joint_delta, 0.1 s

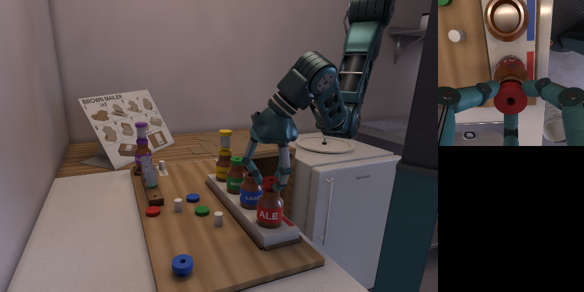R joints -92 25 102 -37 -104 -132, 125 440 1062, 0 0 -100, -88 -47 0, 32, tips 0 -24 152, 20 12 152, -23 13 152. Torso joints 821. Base. Camera -162 963 1314, 62 -73 -28, -77 -64 0

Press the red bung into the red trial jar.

R499495494501509508485t500521490i475484484m526484485 B500500500
